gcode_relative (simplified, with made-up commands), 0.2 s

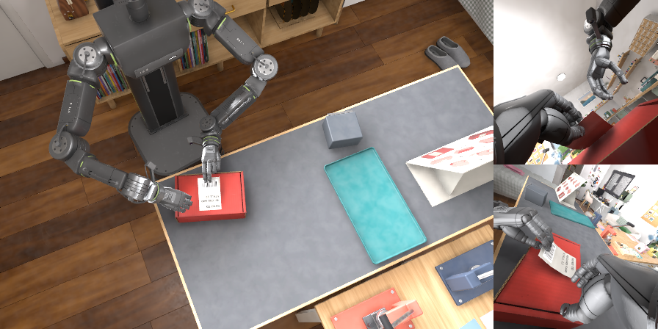R 603 -179 135, -12 13 -98, 73 68 0, 35, tips 12 16 104, 18 64 105, 3 63 105, -10 64 102, -23 66 92. L 587 -65 114, 77 -43 -47, -41 23 -88, 0, tips 12 -35 104, 20 -45 105, 5 -44 105, -9 -36 47, -18 -35 43. Base. Camera 1031 -222 1440, -30 21 -93, 53 85 3

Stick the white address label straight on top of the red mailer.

T1 G91 G1 X12.5 Y26.3 Z-8.2
T2 G91 G1 X-1.0 Y0.8 Z-7.0 A0.0 B0.0 C0.0 S0.4
